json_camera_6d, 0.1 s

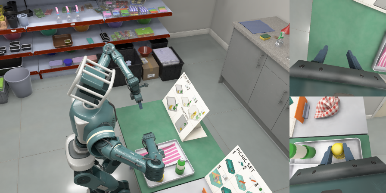R 85 438 1491, 29 95 10, -88 31 -37, 33. L -37 54 1792, 17 69 70, 32 63 -71, 60. Base. Camera 1390, 3 -74 -67
{"right": {"position": [0.085, 0.438, 1.491], "rotation": [0.381, -0.023, -0.924, -0.878, 0.306, -0.369], "gripper": 0.033}, "left": {"position": [-0.037, 0.054, 1.792], "rotation": [0.932, -0.344, 0.112, 0.318, 0.632, -0.707], "gripper": 0.060}, "base": [0.000, 0.000, 0.000]}

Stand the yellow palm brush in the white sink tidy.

{"right": {"position": [0.085, 0.440, 1.492], "rotation": [0.381, -0.023, -0.924, -0.877, 0.306, -0.369], "gripper": 0.028}, "left": {"position": [-0.038, 0.054, 1.792], "rotation": [0.932, -0.345, 0.112, 0.318, 0.632, -0.707], "gripper": 0.060}, "base": [0.000, 0.000, 0.000]}
